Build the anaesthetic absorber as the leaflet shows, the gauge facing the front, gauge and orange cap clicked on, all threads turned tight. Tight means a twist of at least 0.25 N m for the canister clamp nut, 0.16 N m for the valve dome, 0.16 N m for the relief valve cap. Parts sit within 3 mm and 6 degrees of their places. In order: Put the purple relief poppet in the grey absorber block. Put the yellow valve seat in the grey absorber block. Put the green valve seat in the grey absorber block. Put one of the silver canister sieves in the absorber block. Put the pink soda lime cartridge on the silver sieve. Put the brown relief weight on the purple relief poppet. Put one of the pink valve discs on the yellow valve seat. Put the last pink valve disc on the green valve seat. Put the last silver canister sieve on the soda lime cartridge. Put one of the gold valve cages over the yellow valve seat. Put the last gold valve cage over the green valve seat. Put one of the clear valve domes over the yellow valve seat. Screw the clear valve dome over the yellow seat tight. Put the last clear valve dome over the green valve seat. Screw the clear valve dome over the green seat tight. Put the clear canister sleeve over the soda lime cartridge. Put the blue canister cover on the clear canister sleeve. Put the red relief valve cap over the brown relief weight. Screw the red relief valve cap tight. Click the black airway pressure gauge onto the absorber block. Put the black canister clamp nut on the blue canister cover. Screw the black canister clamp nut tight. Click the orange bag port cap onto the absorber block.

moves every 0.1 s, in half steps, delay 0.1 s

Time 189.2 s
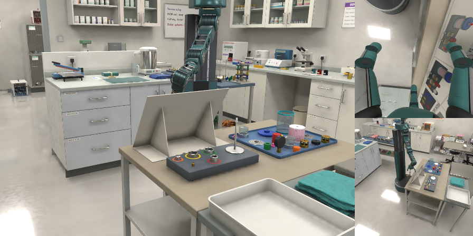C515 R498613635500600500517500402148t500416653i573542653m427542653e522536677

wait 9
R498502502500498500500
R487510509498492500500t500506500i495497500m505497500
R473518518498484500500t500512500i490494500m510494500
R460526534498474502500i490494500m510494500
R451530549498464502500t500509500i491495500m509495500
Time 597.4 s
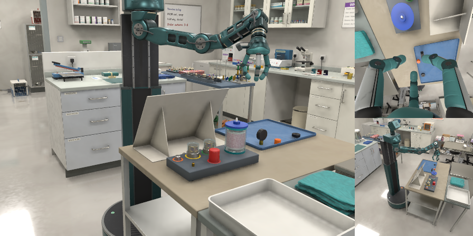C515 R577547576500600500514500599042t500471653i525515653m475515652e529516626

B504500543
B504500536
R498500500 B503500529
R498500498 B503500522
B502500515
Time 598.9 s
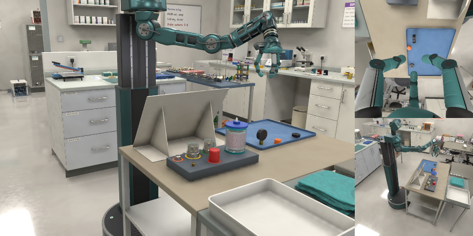C515 R598548600500600500494500600042t500471653i525515653m475515652e540517638

R506558504
R504572504
R502578502
R502572502
R500560500
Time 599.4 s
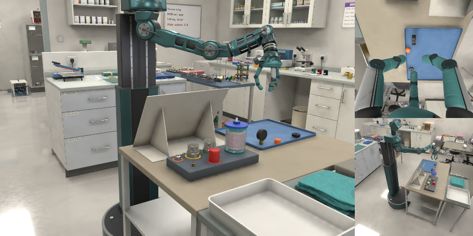C515 R599562601500600500494500600042t500471653i525515653m475515652e538525640

R500546500
R500534500
R500518500
hold
hold
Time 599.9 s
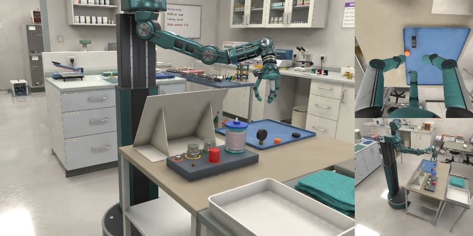C515 R599576601500600500494500600042t500471653i525515653m475515652e537530640

hold
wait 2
R500506500e500508500
R500520500e500520500
R500536500e500534500
R500548500e500542500
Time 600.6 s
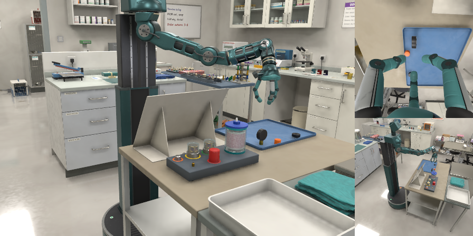C515 R599578601500600500494500600042t500471653i525515653m475515652e537532640

R500552500e498546500
R500546500e500542500
R500540500e500540500
R500538500e500540498
R500540500e500542498
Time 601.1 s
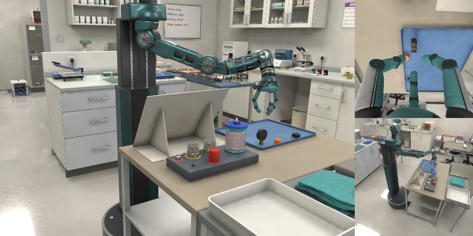C515 R599590601500600500494500600042t500471653i525515653m475515652e537543640

R500542500e500544500
R500544500e500544500
R500542500e500544500
R498538500e500542498
R498528500e500538498
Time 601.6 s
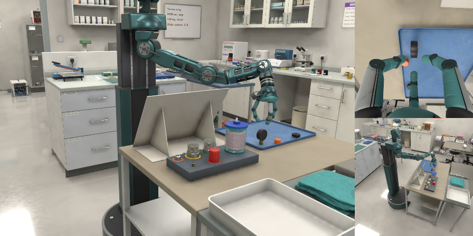C515 R599602601500600500494500600042t500471653i525515653m475515652e537555640

R500514498e500520498
hold
R500498500
hold
hold
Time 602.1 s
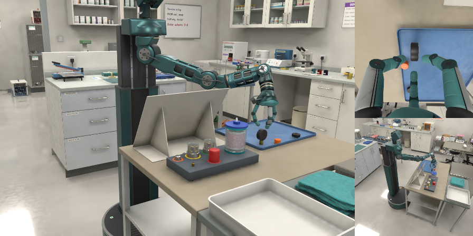C515 R599605601500600500494500600042t500471653i525515653m475515652e537560640

R500508500
R500516502500502500500
R500524502
R500530500
R498532500
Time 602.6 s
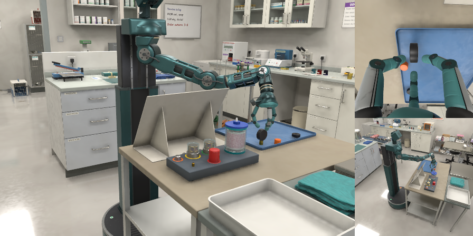C515 R599608602500600500495500600042t500471653i525515653m475515652e537560640

R498528500t500503500i497498500m502499500
R500520500t500509500i493496500m507496500
R500514500t500513500i489494500m510494500
Rt500513500i489494500m510494500
Ri490494500m510494500
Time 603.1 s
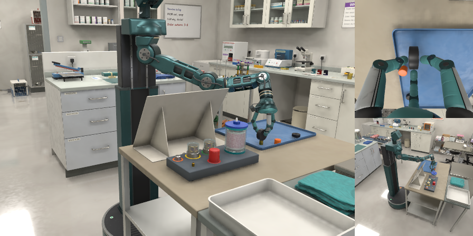C515 R599615602500600500495500600029t500478653i520512653m480512652e536562641

Rt500503498i496498497m503499498
R500502500t500509495i489493493m509495494
Rt500515491i482489487m516491489
Rt500511494i486492492m512493493
hold
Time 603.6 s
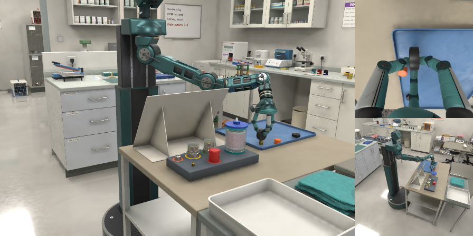C515 R599615602500600500495500600020t500483653i517510652m484509652e536562641

hold
Rm510494495
hold
R500496500
R500486500e500484500
R500470500e500468500
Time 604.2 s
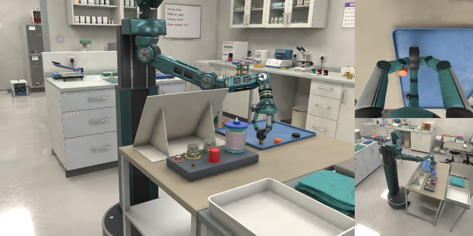C515 R599615602500600500495500600020t500483652i516509652m484509651e536562641

R500456500e500458500
R498446500t500511495i486491492m511493494e500456498
R498446500t500513494i484490491m513492493e500456500
R500452500i483489490m514492492e500456500
R500460500t500514493i482489490m515491492e500458500
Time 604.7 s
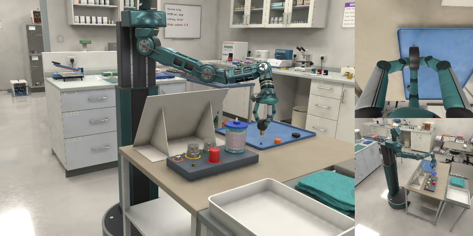C515 R599603602500600500495500600019t500483652i516509652m484509651e536552640

R500460500t500515493i482488489m516491491e500458500
R500458500i482488489e500458500
R500458500i482488489e500458500
R500460500i482488489e500458500
R498468500i482488489e498460500
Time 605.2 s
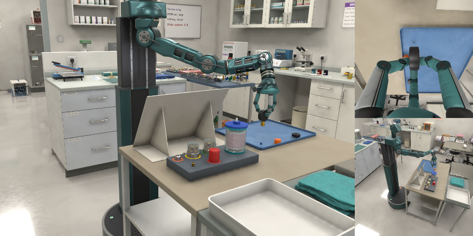C515 R599591602500600500495500600019t500483652i516509652m485509651e536541640

R498482500i482488489e498474500
Ri482488489
R500500500i482488489
Ri482488489
Ri482488489
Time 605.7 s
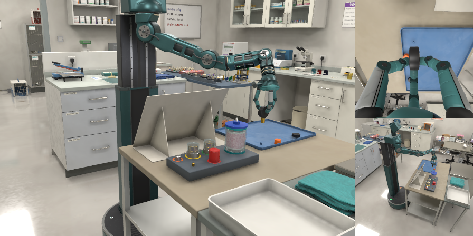C515 R599588602500600500495500600019t500483652i516509652m485509651e536535641

Ri482487489
R498486500t500524486i471482478m526485482
R498470500t500531480i464477468m534480472
R492450494t500531479i463477467
R483434483i463477468
R466432466i464477468
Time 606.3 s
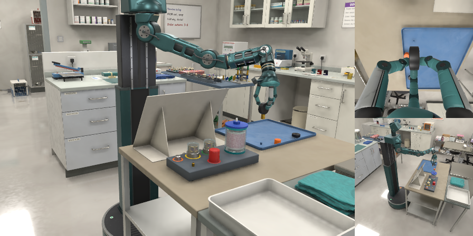C515 R599582601500600500495500600017t500484652i516509652m486508651e536535640

R445440447i464477468
R430456432502500502500i464477468
R424470423i464477468
R420484421i464477468
R420492421i464477468
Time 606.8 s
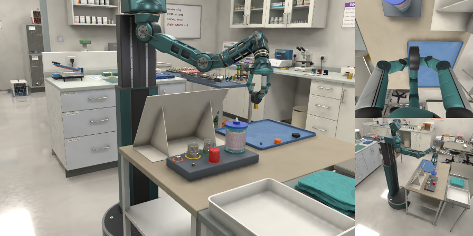C515 R584568587500600500495500600017t500484651i516509652m486508651e530539631

R420498421i464477468
R418498421i464477468
R418500421i464477468
R421500419i464476468
R421500419t501530480i464476468
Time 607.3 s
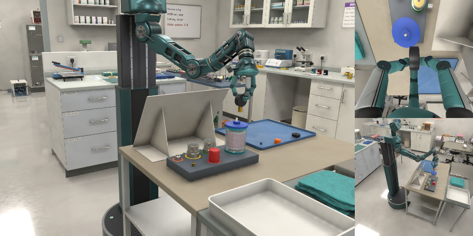C515 R563567566499600500495500600017t500484651i516509652m486508651e519544618

R420498421t501530480i464476468
R420500421500502500500t501530480i464476468
R418500421t501530480i464476468
R418500421t501530480i464476468
R420502421498500500500t501530480i464476468
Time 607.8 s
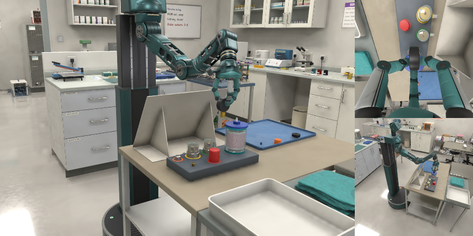C515 R541568544499600501496499600017t500484651i516509652m486508651e506544606

R422510421t501530480i464476468
R422520423t501530480i464476468
R428534430t501530480i464476468
R438550438t501530480i464476468
R455572455t501530480i464476468
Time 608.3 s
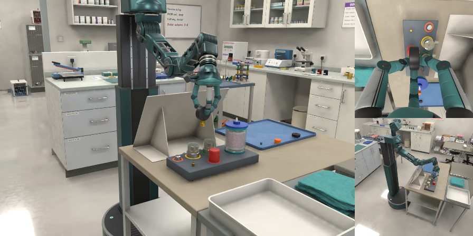C515 R520572524499600501496499600017t500484651i516509652m486508651e494539596

R475586475t501530480i464476468
R491592489t501530480i464476468m533481473
R498586498i464476467
R500568502t501530479i464476467
R500552502t501531479i464476467
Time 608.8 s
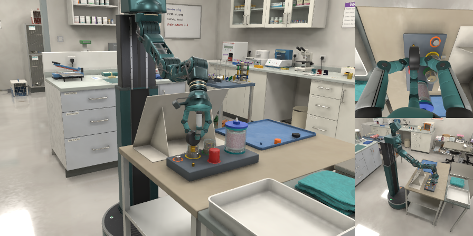C515 R514594517499600501496499600017t500484651i516509652m486508651e489542595

R502530500t501531479i464475467
R502510500t501525485i470478475m527485481
Rt501525485i470478475
Rt501528482i467477471m530483477
Rt501531480i464475467m533481474
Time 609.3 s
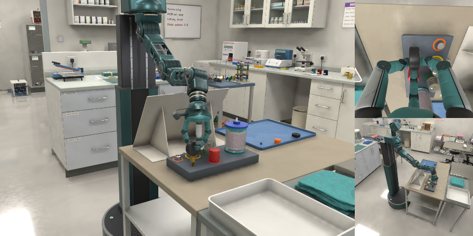C515 R514601517499600500496500600017t500484651i516509652m486508651e489543596

Rt501531480i464475467
R500500500500502500500t501531480i464475467
R502500498500504500500t501531480i464475467
R502500498500506500500t501531480i464475467
R502502498t501531480i464475467m532482474
R500506500500502500500t501531480i464475467m532482474
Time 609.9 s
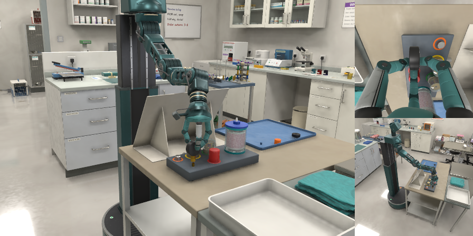C515 R514601517499600500499500600017t500484651i516509652m486508651e489542595

R500508500t501531479i464475466
R500510500t501531479i464475466
R500508500t501531479i464475466
R500506500t501531479i464475466
R500504500t501531479i464475466
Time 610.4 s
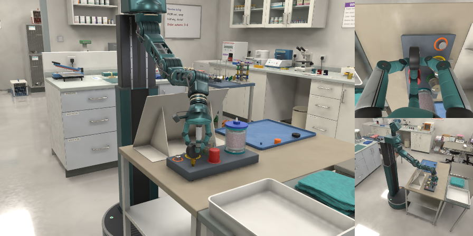C515 R514603517500600500499500600017t500484651i516509651m486508651e489542595

Rt501531479i464475466
Rt501531479i464475466
Rt501531479i464475466
Rt501531479i464475466m532482475
R498504500t501531479i464475466m532482475
R500510500t501531479i464475466m532482475
R500512500t501531479i464475466m532482475
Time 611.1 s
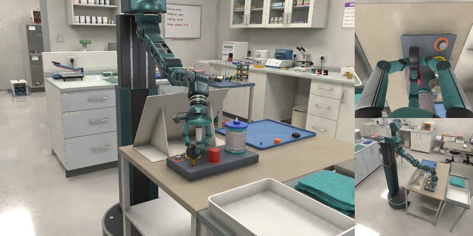C515 R514605517500600500499500600017t500484651i516509651m486508651e489542595

R500510500t501531479i464475466m532482475
R500510500t501531479i464474466m532482475
R498512500t501531479i464474466m532482475
R498518500t501531479i464474466m532482475
R498522500t501531479i464474466m532482475
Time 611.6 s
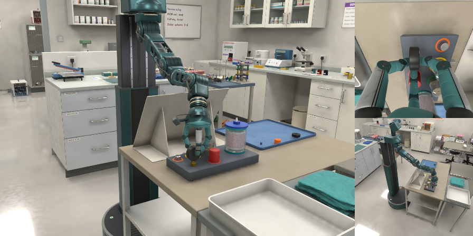C515 R514606517500600500499500600017t500484651i516509651m486508651e490541595

R498526500t501531479i465475468m532482476
R498532500t501531479i465475468m531483476
R498536500t500530480i463479469m534480471
R496538502
R500506492500500500500
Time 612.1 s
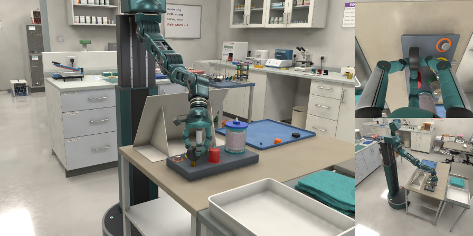C515 R515607517500600499499501600017t500484651i516509651m486508650e490538593

hold
hold
hold
hold
hold
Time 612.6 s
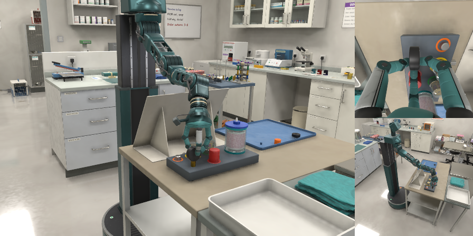C515 R514606517499600499499501600017t500484651i516509651m486508650e490539594

R502504492
R502500492
R502496492
R500492492
hold
hold
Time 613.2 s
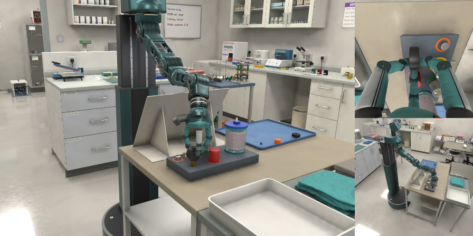C515 R514606517499600500499500600017t500484651i516509651m486508650e490541595

R500500500500500500500
hold
hold
hold
hold
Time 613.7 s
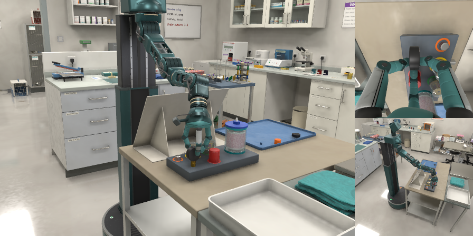C515 R514606517499600500499500600017t500484651i516509651m486508650e490541595

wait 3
Rt500529481i465479471m532481473
Rt500515492i481489489m517490489
Rt500499500i499500500m501500500
Ri501500500m499500500
Rt500499500i501501500m499501500
R500502500t500499499i501500499m499501499
Rt500497500i502501500m498501500
Rt500491500i506503500m492504501
Ri507504501
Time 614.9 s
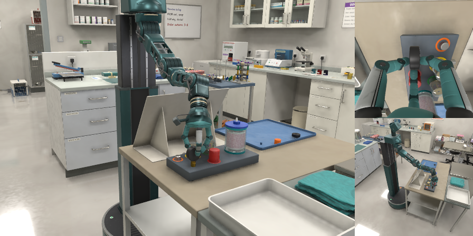C515 R514606517499600500499500600023t500481651i519511652m484509650e490541595

Rt500494501i505503501
Ri502501500m497502501
R500488498t500499501
R502466494t500499500m498501501
R504442494498500498500t500495500i503502500m496502500
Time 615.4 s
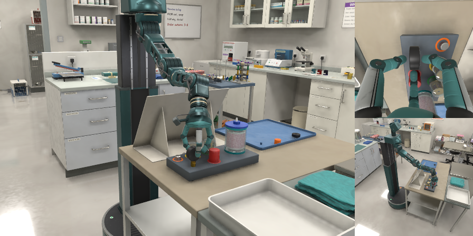C515 R514606517499600500499500600039t500472652i525514652m476514652e490541595

R508426500
R519424519t500497500
R538424538502502500500t500499500
R555440557502504500500
R568454570500504500500
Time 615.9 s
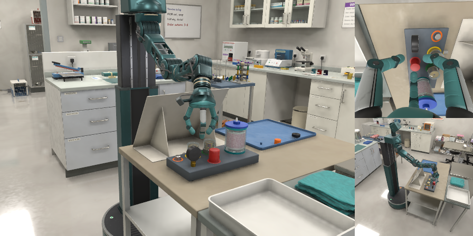C515 R519587520500600499500501600047t500468652i528516652m473516652e492543597

R576472579500504502500
R579484581502506502500
R579492581502506500500
R580496579502504500500
R580498579502504500500
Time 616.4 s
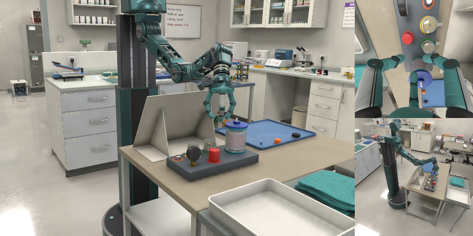C515 R538580540500600499505501600047t500468653i528516652m472516652e503548607

R579498581502506500500
R577498581500506500500
R579498581500504500500
R579498581500504500500
R577496581502504500500
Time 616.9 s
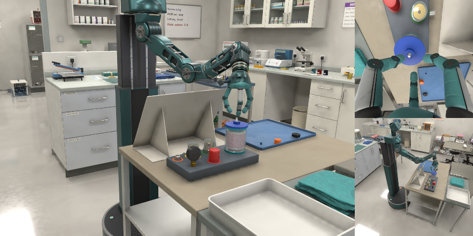C515 R560579561500600499509501600047t500468653i528516652m472516652e516549619

R577498581502506500500
R579500581500506500500
R580506579500504500500
R576512579500504500500
R566522570500504500500
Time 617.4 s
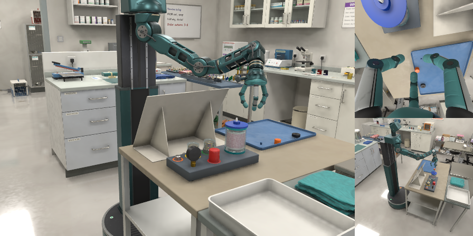C515 R579579581500600499514501599047t500468653i528516652m472516652e528542630

R555534555500504498500
R536538536
R519538519
R508526506
R502512502
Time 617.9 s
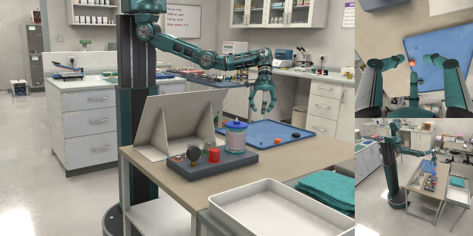C515 R593587596500600499517501599047t500468653i528516652m472516652e535535637

R500502500500500500500
R500500500
hold
hold
B500500502
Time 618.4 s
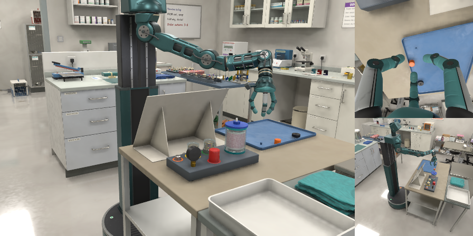C515 R594589596500600499516501599047t500468653i528516652m472516652e535535638

B499500508
B497500517
B495500526
R502498504 B494500534
R502498506 B493500542
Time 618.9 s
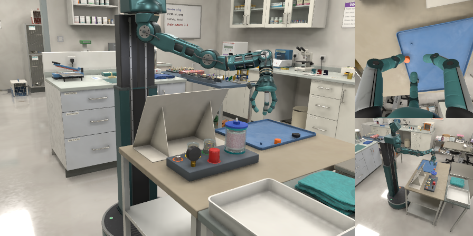C515 R598590605500600500511500599047t500468653i528516652m472516652e536535642

B492500549
B491499556
B490499562
R500500502 B489499567
B488499571
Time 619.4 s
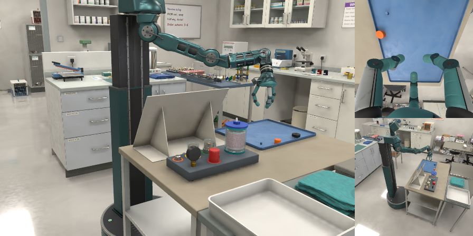C515 R608589641500600500491500600047t500468653i528516652m472516652e541534663

B487499575
B486499579
B486499582
B486499584
B486499585
